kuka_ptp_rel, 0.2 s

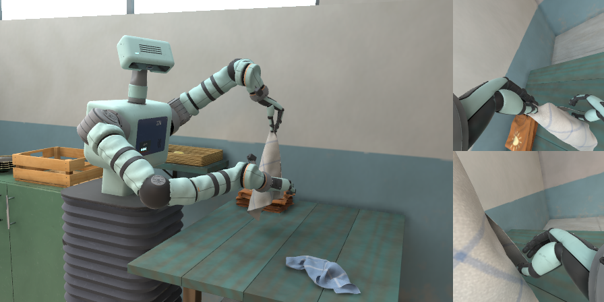R joints 60 29 -52 86 68 -34 80, 562 90 970, -14 87 -48, 99 16 0, 21, tips 13 22 104, 18 56 105, 4 56 105. L joints 129 47 -96 94 133 -121 155, 515 106 1171, 0 -1 -100, -68 -73 0, 0, tips 13 -36 106, 20 -41 105, 4 -41 107. Torso joints 251. Base. Camera 926 -1256 1324, -39 91 -16, 92 40 3

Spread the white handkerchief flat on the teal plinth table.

R: GRIP(18.7)
R: SET_thumb({thumb_x 0.1, thumb_y 2.1, thumb_z 0.0})
R: SET_index({index_x 0.0, index_y -2.2, index_z -0.5})
R: SET_middle({middle_x 0.0, middle_y -2.5, middle_z 0.0})
L: GRIP(0.6)
